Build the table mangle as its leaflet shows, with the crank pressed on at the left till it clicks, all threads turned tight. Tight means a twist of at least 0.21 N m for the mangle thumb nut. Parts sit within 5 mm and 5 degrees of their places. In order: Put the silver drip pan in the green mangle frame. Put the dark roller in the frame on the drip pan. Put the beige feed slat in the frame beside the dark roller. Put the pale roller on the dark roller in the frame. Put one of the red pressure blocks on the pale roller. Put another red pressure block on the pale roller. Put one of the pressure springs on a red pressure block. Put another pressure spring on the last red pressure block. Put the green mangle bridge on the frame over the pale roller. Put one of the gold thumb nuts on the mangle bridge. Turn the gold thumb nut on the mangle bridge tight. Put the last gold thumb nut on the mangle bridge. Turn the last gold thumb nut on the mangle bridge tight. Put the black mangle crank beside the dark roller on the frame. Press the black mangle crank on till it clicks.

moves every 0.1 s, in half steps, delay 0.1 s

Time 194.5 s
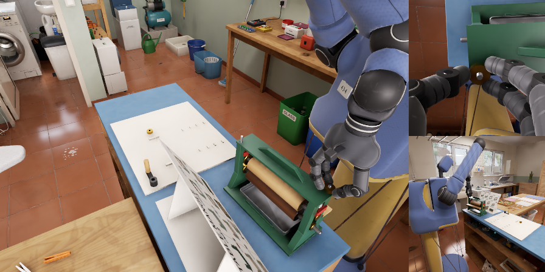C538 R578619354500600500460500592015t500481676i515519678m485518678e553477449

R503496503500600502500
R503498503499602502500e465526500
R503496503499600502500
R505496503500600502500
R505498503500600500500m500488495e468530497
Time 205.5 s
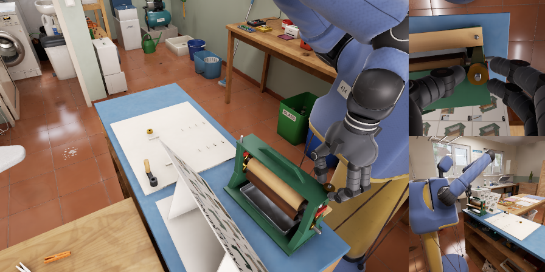C538 R578619355500600501549500413029t500474676i515525678m485526678e529499447

R500498498500400500500
R501498498502400500500m500499500e521476503
R501498498502400500500i500501500
R503498497500400500500e528472504
R503498497500400498500
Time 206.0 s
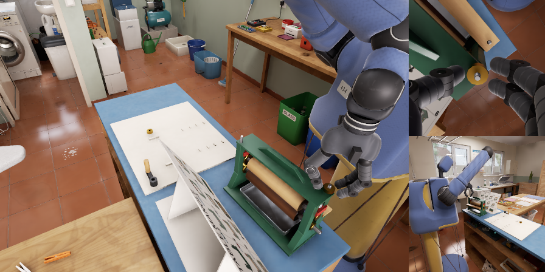C538 R578619355500600500599500486030t500473676i515526678m485526678e535492448

R501498498501400498500e526472504
R503498497502400500500
R503498497500400500500t500499500
R504498499500400498500e528476504
R502498500500400498500
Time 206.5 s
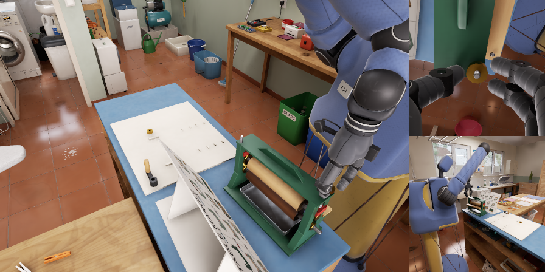C538 R578619354500600501577500563030t500473676i515526678m485526678e543485449

R504498499500400500500
R504498499500398500500e535474500
R504498499501396498500
R504498501501394498500e537474499
R504500501500394498500
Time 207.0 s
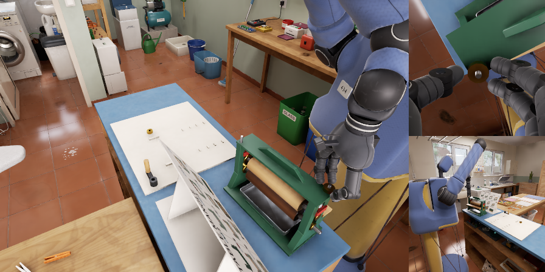C538 R578619354500600501486499599031t500472676i515526678m485526678e552477449

R504498501500396500500
R502498501500398500500e539476499
R502498501500400498500
R502498501501408498500e537480499
R502498501503434503500
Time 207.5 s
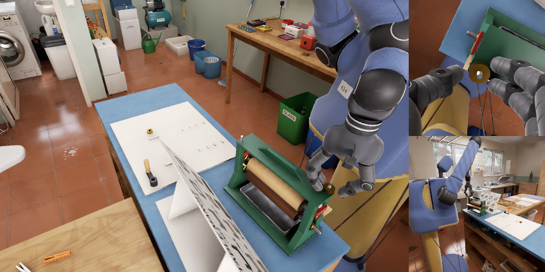C538 R579619354500600500412500547031t500472676i515526678m485526678e563471449

R504498499505470511500
R506498499503492512500
hold
hold
hold
